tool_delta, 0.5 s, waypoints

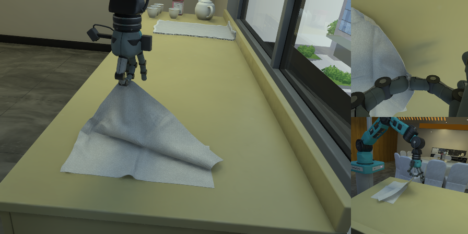R -89 273 695, 1 100 1, 22 -1 98, 0, tips 0 -9 107, 19 65 122, 0 5 107, -19 65 122. Camera 385, 4 45 89, 100 -8 0

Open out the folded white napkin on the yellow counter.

R554561556501501443500t500504498i500501499m500495498r500500500
